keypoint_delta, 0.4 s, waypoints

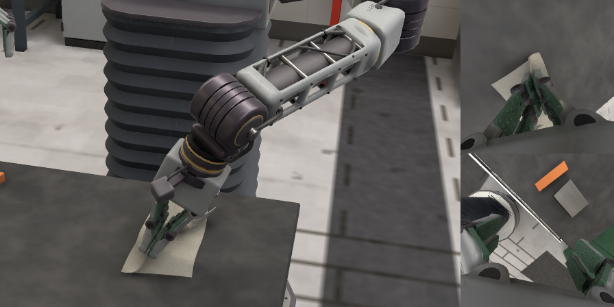R -396 462 1166, 0 100 0, -95 0 -31, 112. L -67 612 891, -38 92 11, -88 -40 25, 3. Camera 650, 3 47 88, 100 -6 0

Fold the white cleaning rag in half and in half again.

R500500500 L506510497490495502497500500
